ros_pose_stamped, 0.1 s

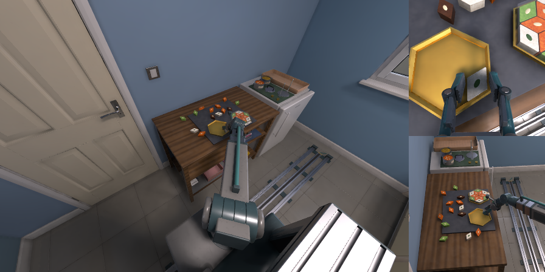R 548 -445 869, 60 -25 -77, -38 -92 0, 42. Base. Camera 20 126 1629, 55 -37 -75, -56 -83 0
pose: {position: {x: 0.5479, y: -0.4453, z: 0.8692}, orientation: {x: 0.921, y: -0.183, z: 0.336, w: 0.066}}
gripper: {position: 0.0419}
base: {forward: 0.0000, left: 0.0000, turn_left: 0.000}

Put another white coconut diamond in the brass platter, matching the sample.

pose: {position: {x: 0.5479, y: -0.4453, z: 0.8752}, orientation: {x: 0.922, y: -0.183, z: 0.336, w: 0.067}}
gripper: {position: 0.0498}
base: {forward: 0.0000, left: -0.0001, turn_left: 0.000}
